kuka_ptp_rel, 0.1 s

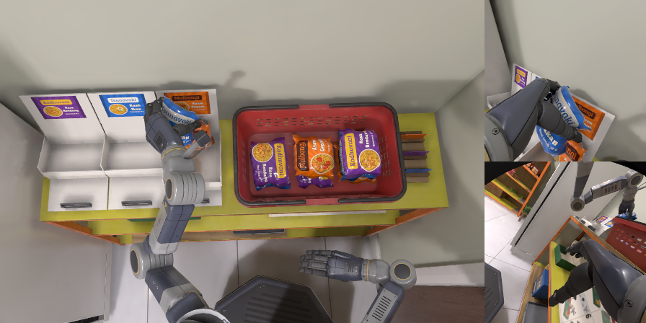R joints 71 -14 -51 100 54 -114 -100, 288 -48 727, -3 50 -87, -6 87 50, 96, tips 15 -12 123, 21 106 124, 4 106 125, -13 107 122, -28 104 102. L joints 51 53 -37 111 7 -92 78, 558 398 1063, 72 -8 -69, -33 -92 -23, 83, tips 16 9 124, 21 -88 126, 4 -89 126, -13 -85 122, -27 -86 109. Torso joints 494. Base. Camera 207 163 2061, 26 5 -96, 21 -98 0

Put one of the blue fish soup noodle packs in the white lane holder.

R: PTP_REL {A1 -0.02, A2 -0.03, A3 0.04, A4 -0.07, A5 -0.06, A6 0.03, A7 -0.10}
L: PTP_REL {A1 1.56, A2 -1.92, A3 0.12, A4 0.03, A5 -1.49, A6 2.33, A7 2.90}
L: GRIP(78.9)
